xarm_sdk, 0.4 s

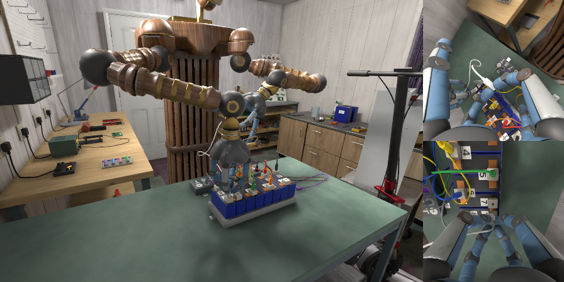R 667 -170 148, 0 0 -100, 71 -70 0, 15, tips 0 -19 179, 17 2 180, -1 15 178, -16 0 178. L 450 -26 291, -12 -69 -71, -99 15 1, 6, tips 0 13 162, 121 0 176, 0 -13 162, -116 0 177. Base. Camera 1189 -501 529, -84 42 -33, 45 90 1
right.set_servo_cartesian([666.9, -170.5, 148.3, 180.0, -0.4, 45.3])
right.set_gripper_position(63)
right.move_thumb(0.0, -19.2, 178.5)
right.move_index(16.6, 2.5, 179.5)
right.move_middle(-0.5, 14.9, 177.9)
right.move_ring(-16.4, -0.5, 177.9)
left.set_servo_cartesian([449.5, -25.9, 291.1, 178.9, -44.7, -97.9])
left.set_gripper_position(26)
left.move_thumb(0.0, 12.5, 161.9)
left.move_index(120.6, -0.1, 175.6)
left.move_middle(-0.2, -13.1, 161.6)
left.move_ring(-115.6, 0.3, 176.9)
base.move(0.0, 0.0, 0.0)

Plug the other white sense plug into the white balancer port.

right.set_servo_cartesian([665.0, -170.0, 204.3, 180.0, -0.5, 45.8])
right.set_gripper_position(131)
right.move_thumb(0.0, -25.2, 179.5)
right.move_index(25.2, 0.0, 178.9)
right.move_middle(0.4, 24.9, 178.9)
right.move_ring(-24.4, -0.5, 178.8)
left.set_servo_cartesian([448.7, -25.7, 291.4, 178.9, -44.7, -97.9])
left.set_gripper_position(0)
left.move_thumb(0.0, 2.9, 154.7)
left.move_index(120.5, -0.1, 175.7)
left.move_middle(-0.1, 2.0, 150.6)
base.move(-0.1, 0.0, 0.0)
